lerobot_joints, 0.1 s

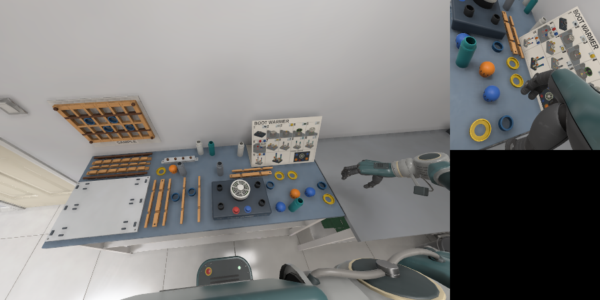R joints 29 79 -55 45 141 -71 -106, 377 -615 229, 0 0 -100, 63 77 0, 70, tips 15 4 124, 24 89 126, 7 90 126, -10 40 66, -22 39 59. Torso joints 902. Base. Camera 127 -15 837, 62 -5 -78, -9 -100 0
{"j1.pos": 29.2, "j2.pos": 78.9, "j3.pos": -54.9, "j4.pos": 44.9, "j5.pos": 140.7, "j6.pos": -70.7, "j7.pos": -105.9, "grip.pos": 73, "thumb_x.pos": 14.9, "thumb_y.pos": 4.2, "thumb_z.pos": 124.2, "index_x.pos": 23.8, "index_y.pos": 89.3, "index_z.pos": 125.7, "middle_x.pos": 6.8, "middle_y.pos": 89.6, "middle_z.pos": 125.6, "ring_x.pos": -10.1, "ring_y.pos": 40.5, "ring_z.pos": 65.7, "little_x.pos": -21.7, "little_y.pos": 39.3, "little_z.pos": 59.4, "t1.pos": 901.8, "forward.pos": 0.0, "left.pos": 0.0, "turn_left.pos": 0.0}

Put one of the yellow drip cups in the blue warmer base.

{"j1.pos": 29.3, "j2.pos": 78.4, "j3.pos": -54.8, "j4.pos": 44.2, "j5.pos": 140.5, "j6.pos": -70.8, "j7.pos": -106.2, "grip.pos": 73, "thumb_x.pos": 15.0, "thumb_y.pos": 4.3, "thumb_z.pos": 124.2, "index_x.pos": 23.8, "index_y.pos": 89.5, "index_z.pos": 125.7, "middle_x.pos": 6.8, "middle_y.pos": 89.8, "middle_z.pos": 125.6, "ring_x.pos": -10.1, "ring_y.pos": 40.5, "ring_z.pos": 65.9, "little_x.pos": -21.5, "little_y.pos": 39.3, "little_z.pos": 59.4, "t1.pos": 901.8, "forward.pos": 0.0, "left.pos": 0.0, "turn_left.pos": 0.0}
